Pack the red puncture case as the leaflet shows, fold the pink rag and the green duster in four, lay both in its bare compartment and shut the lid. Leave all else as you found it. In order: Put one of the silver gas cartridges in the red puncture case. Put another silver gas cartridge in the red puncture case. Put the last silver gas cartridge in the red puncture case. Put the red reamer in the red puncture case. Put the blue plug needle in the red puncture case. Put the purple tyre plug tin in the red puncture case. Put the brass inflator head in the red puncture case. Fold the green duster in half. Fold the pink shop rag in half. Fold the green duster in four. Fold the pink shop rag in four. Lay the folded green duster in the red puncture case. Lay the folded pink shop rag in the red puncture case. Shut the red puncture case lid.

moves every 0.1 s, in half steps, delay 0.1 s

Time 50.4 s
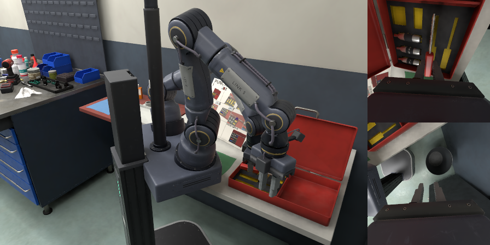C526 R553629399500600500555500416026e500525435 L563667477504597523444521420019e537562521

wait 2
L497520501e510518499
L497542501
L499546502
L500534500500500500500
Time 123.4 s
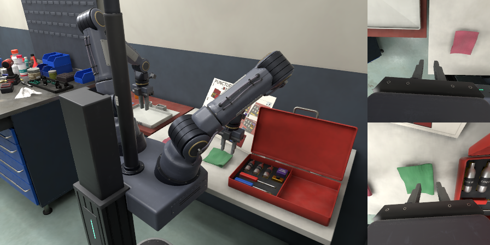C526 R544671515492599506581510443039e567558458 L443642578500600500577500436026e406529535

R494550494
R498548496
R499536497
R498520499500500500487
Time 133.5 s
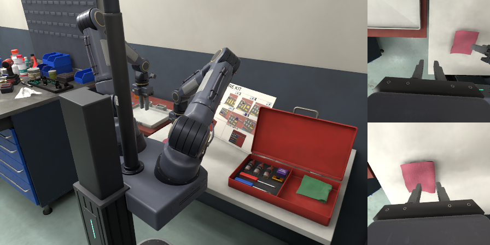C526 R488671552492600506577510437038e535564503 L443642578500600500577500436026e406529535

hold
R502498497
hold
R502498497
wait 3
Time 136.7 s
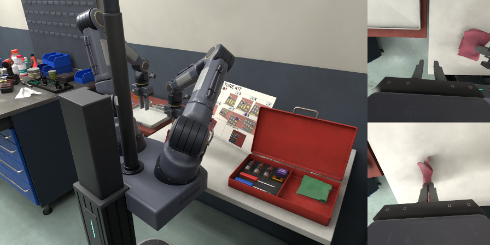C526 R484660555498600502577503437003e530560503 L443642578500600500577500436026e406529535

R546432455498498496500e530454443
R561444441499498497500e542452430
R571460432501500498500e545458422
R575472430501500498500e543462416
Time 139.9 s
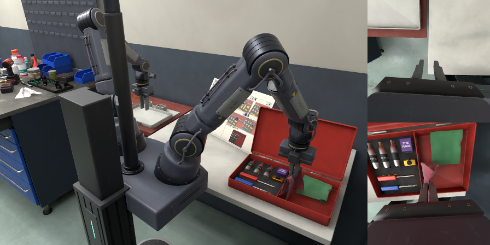C526 R595659450507599510581500441003e549542416 L444642578500600500577500436026e406529535

R534546469
R538542466
R540538465
R539536467
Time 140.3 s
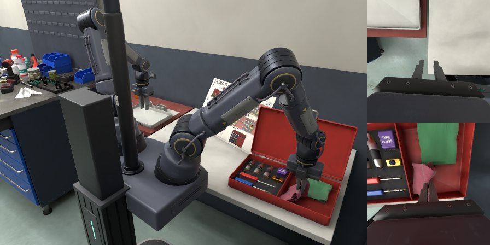C526 R602668444507599510581500441003e556548414 L444642578500600500577500436026e406529535

R537532471
R534528473
R530526476
R528524479
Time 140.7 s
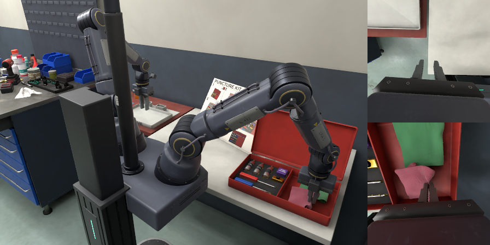C526 R611677436506599510581500441003e563558410 L444642577500600500577500436026e406529535

R517514487
R506504494501500498523
R499498497
hold
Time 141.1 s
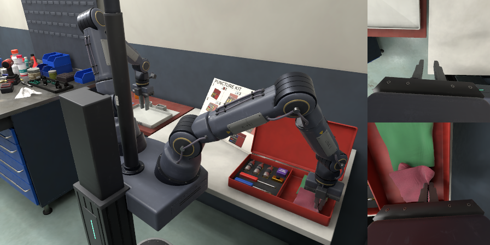C526 R615680434507599510581500441003e564561409 L444642577500600500577500436026e406529535

hold
hold
hold
hold
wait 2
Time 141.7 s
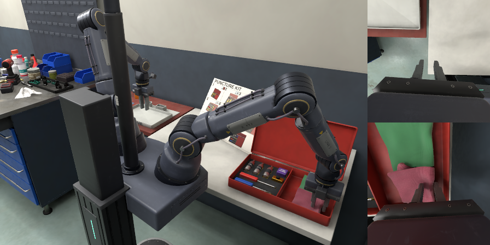C526 R615680434507599510581500441026e564561409 L444642577500600500577500436026e406529535

hold
R496498502
R495498501
hold
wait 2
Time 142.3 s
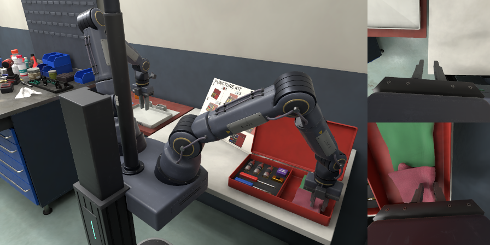C526 R614680434507599510581500441026e564561409 L444642577500600500577500436026e406529535

R498470499
R499440502
R498416512499508502500
R499404527499518502503
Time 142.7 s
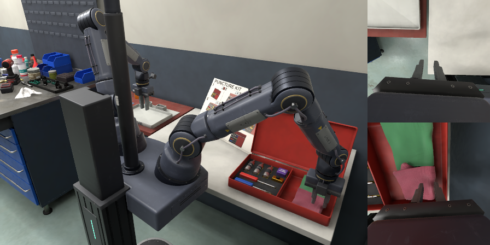C526 R614673434507599510581500441026e561557409 L444642577500600500577500436026e406529535

R500404544497528501500e465452529
R501410556496538502506
R501416563498544503500
R504418566498548503503
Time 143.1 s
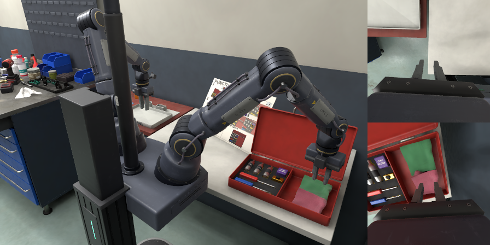C526 R615651445508600506564500423032e553544418 L444642578500600500577500436026e406529535

R504416569498550503500
R503418571500550504500
R501420572501550503500
R502424570499550502503
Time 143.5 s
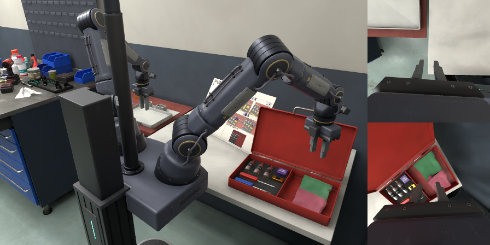C526 R616633461507600502531500405035e550540426 L444642578500600500577500436026e406529535

R502424573500550504500
R504424578500552504500
R504430578501552503500
R505434584501554503500
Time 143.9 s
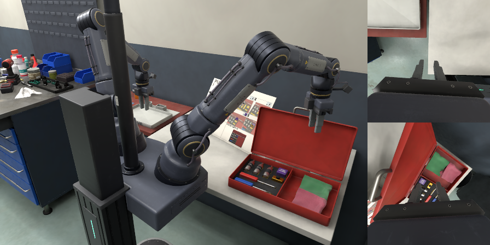C526 R617618475505600499497500400038e552540432 L444642578500600500577500436026e406529535

R508448587502558504500
R509462593502558504503
R507482580502548504500
R506498559502534504500
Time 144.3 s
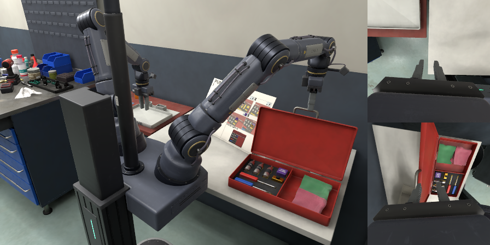C526 R619606495502600499455500410038e557545446 L444642578500600500577500436026e406529535

R504502530502518501500
hold
hold
hold
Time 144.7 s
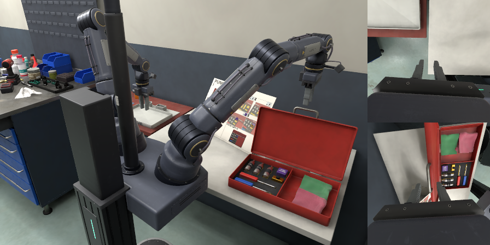C526 R620607503500600500441500419041e559548453 L444642578500600500577500436026e406529535

R498498499500500500500
Re506504497
hold
R499500497
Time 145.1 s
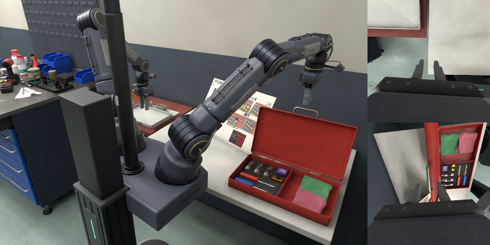C526 R620606503500600500441500419041e560549453 L444642578500600500577500436026e406529535

hold
hold
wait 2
R498498496
hold
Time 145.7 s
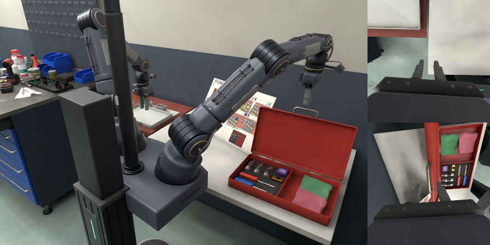C526 R620607503500600500441500419041e560549452 L444642578500600500577500436026e406529535

R499498497
hold
hold
R497518498
R497538498
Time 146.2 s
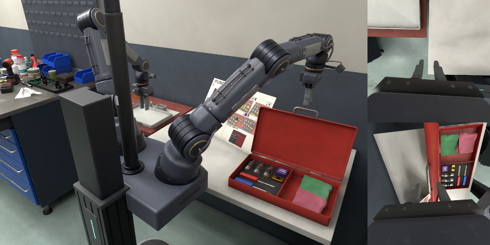C526 R620607503500600500442500419041e560549452 L444642578500600500577500436026e406529535

R499544497
R498540499
R498522499
R498506499
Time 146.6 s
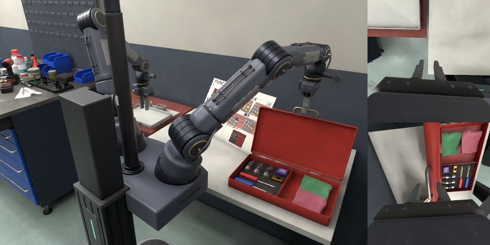C526 R620616503500600500442500419041e561550451 L444642578500600500577500436026e406529535

hold
R497498498500500500460
hold
R498500499
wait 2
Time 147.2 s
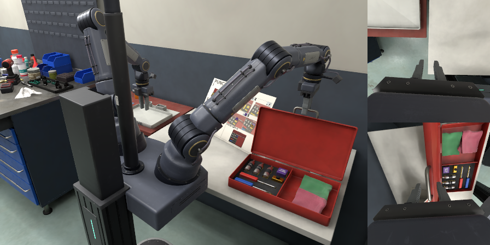C526 R620617503500600500442500419031e561550451 L444642578500600500577500436026e406529535

hold
hold
hold
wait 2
R483492477
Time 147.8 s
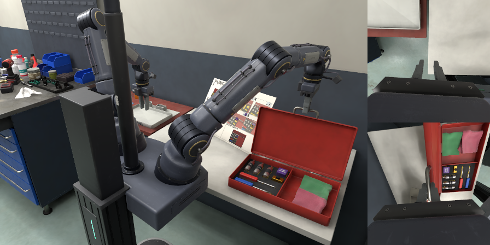C526 R620617503500600500441500419009e561550451 L444642578500600500577500436026e406529535

R468486454
R453484434
R443488422
R440496415
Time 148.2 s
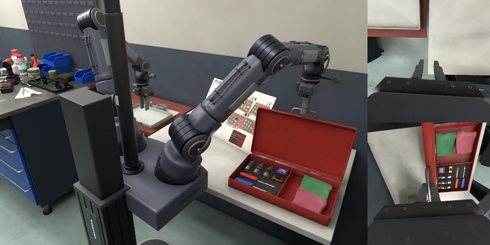C526 R614614495500600500442500419009e555543443 L444642578500600500577500436026e406529535

R438504414
R440514415
R443522419
R444532420
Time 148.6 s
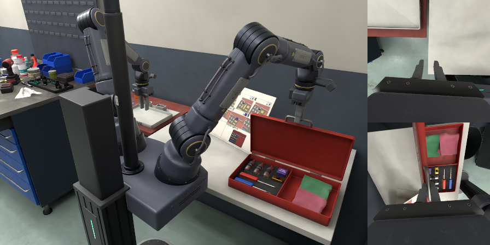C526 R599616475500600500442500419009e538532428 L444642578500600500577500436026e406529535

R445540423
R448548426
R452554431
R456560436
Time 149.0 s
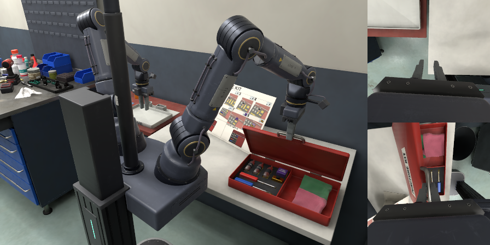C526 R589625460501600500442500418009e530529423 L444642578500600500577500436026e406529535

R459568440
R463574444
R466578451
R472584456
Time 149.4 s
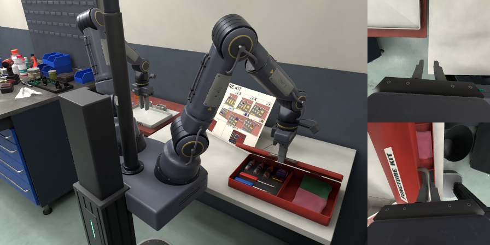C526 R580640447501600500442501418009e528528422 L443642578500600500577500436026e406529535

R475586463
R481592469e568534502
R486586476
R491570483
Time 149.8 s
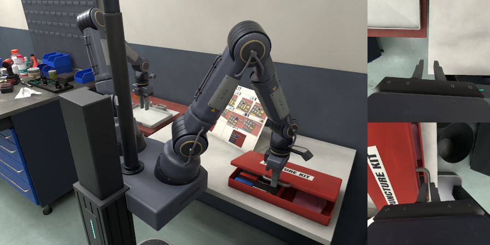C526 R574662439501600500443501418009e543536423 L443642578500600500577500436026e406529535

R496546491
R498532492
R499522495499502502514
R499512495
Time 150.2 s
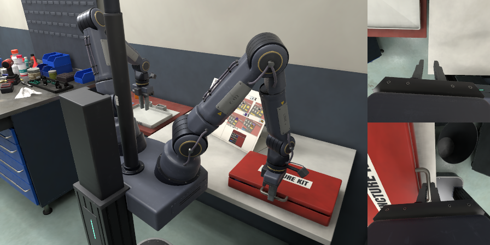C526 R573672438500600501442501418009e550540424 L444642578500600500577500436026e406529535

hold
hold
hold
hold
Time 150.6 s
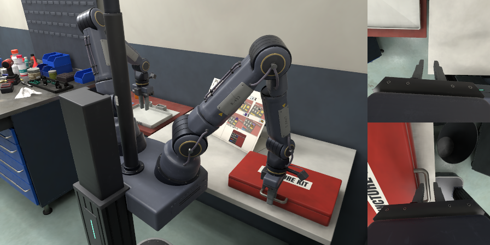C526 R573674437500600500442500419023e551541425 L444642577500600500577500436026e406529535

hold
hold
hold
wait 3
R500500500
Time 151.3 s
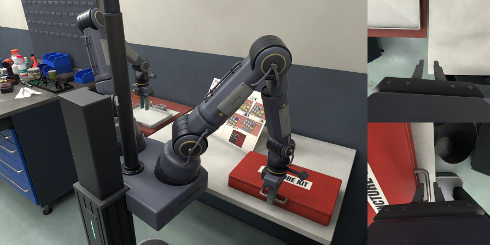C526 R573674438500600500442500419023e551541425 L444642578500600500577500436026e406529535

hold
hold
R498498499
R498494499500500500508
R496470495
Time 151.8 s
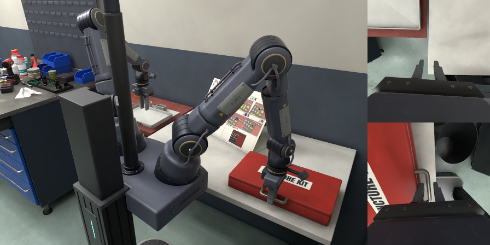C526 R573674438500600500442500419023e551541425 L444642578500600500577500436026e406529535

R493442492500500500522
R492416491
R494402494500500500525
R499394502
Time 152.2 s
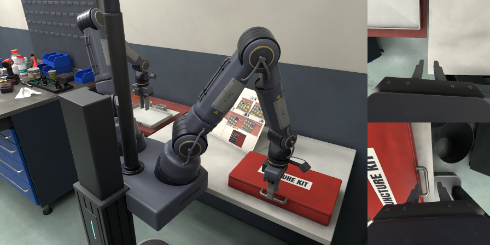C526 R572662436500600500442500419045e540534422 L444642577500600500577500436026e406529535

R501394505500500500510
R503412506
R504432505
R502466501
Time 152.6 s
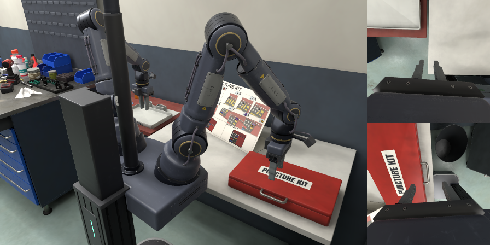C526 R573639437500600500442500419069e518526420 L443642578500600500577500436026e406529535

hold
hold
hold
hold
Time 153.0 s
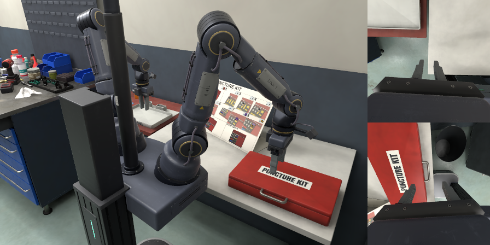C526 R573636438500600500442500419069e517526420 L444642578500600500577500436026e406529535

hold
hold
hold
hold
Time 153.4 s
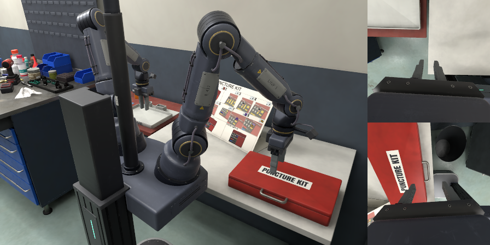C526 R573636438500600500442500419069e517526420 L444642578500600500577500436026e406529535

hold
hold
hold
hold
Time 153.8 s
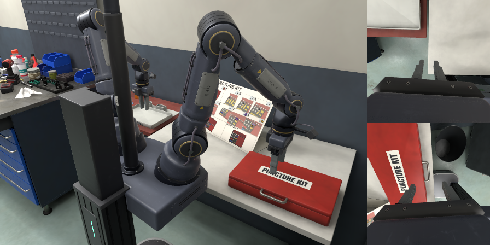C526 R573636438500600500442500419069e517526420 L444642578500600500577500436026e406529535

done
